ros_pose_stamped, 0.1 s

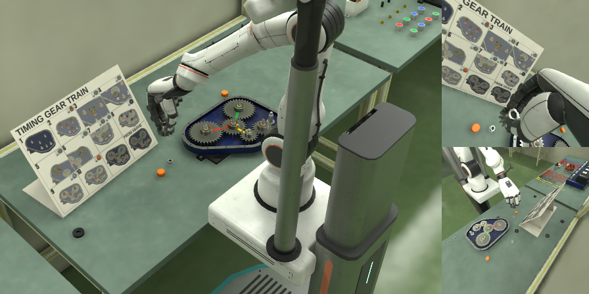R 493 47 179, 0 1 -100, 99 -13 0, 20, tips 21 45 176, 34 84 178, 9 88 178, -14 59 84, -31 58 76. Base. Camera -569 937 1322, 51 -54 -67, -73 -68 0
pose: {position: {x: 0.4934, y: 0.0467, z: 0.1793}, orientation: {x: -0.751, y: -0.660, z: -0.004, w: 0.005}}
gripper: {position: 0.0198}
thumb: {thumb_x: 0.0213, thumb_y: 0.0449, thumb_z: 0.1764}
index: {index_x: 0.0340, index_y: 0.0844, index_z: 0.1779}
middle: {middle_x: 0.0086, middle_y: 0.0875, middle_z: 0.1779}
ring: {ring_x: -0.0143, ring_y: 0.0594, ring_z: 0.0837}
little: {little_x: -0.0307, little_y: 0.0579, little_z: 0.0759}
base: {forward: 0.0000, left: 0.0000, turn_left: 0.000}

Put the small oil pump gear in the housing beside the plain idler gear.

pose: {position: {x: 0.4922, y: 0.0076, z: 0.1852}, orientation: {x: -0.751, y: -0.660, z: 0.000, w: -0.002}}
gripper: {position: 0.0048}
thumb: {thumb_x: 0.0233, thumb_y: 0.0719, thumb_z: 0.1669}
index: {index_x: 0.0314, index_y: 0.0722, index_z: 0.1735}
middle: {middle_x: 0.0082, middle_y: 0.0732, middle_z: 0.1715}
ring: {ring_x: -0.0149, ring_y: 0.0594, ring_z: 0.0827}
little: {little_x: -0.0301, little_y: 0.0583, little_z: 0.0750}
base: {forward: -0.0001, left: -0.0001, turn_left: 0.000}
